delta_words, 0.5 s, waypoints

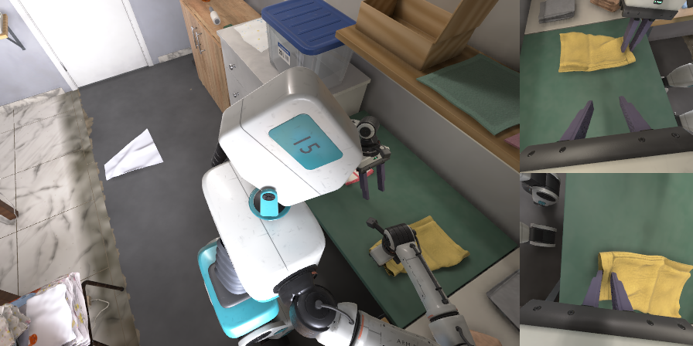R 395 986 334, 19 98 10, 86 -22 46, 20. L 387 912 560, 23 88 -41, -88 0 -48, 62. Base. Camera 1452, -3 81 58, 100 4 0

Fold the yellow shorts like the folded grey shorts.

R right 5 up 12 away 3 tipnear 4 tipleft 7 open 52 L down 1 tipaway 0 B500500500
